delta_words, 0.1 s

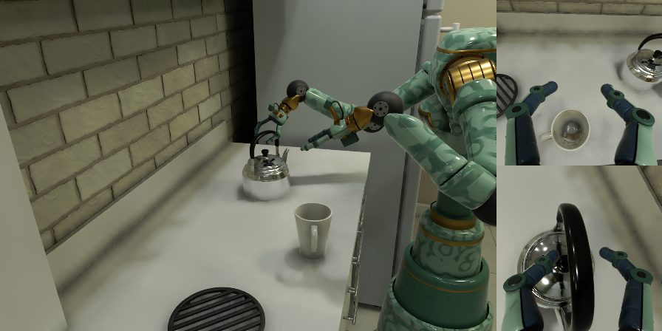R 24 389 1118, -64 71 -29, -67 -34 66, 36, tips 0 -24 96, 0 23 96. L 115 296 796, -79 50 36, 42 0 91, 39, tips 0 25 97, 0 -25 97. Camera 565, -2 39 92, 100 5 0

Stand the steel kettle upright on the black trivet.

R right 3 up 3 away 1 open 3t500498500i500503500 L left 4 down 1 away 2 tipaway 1 open 1t500500500i500500500
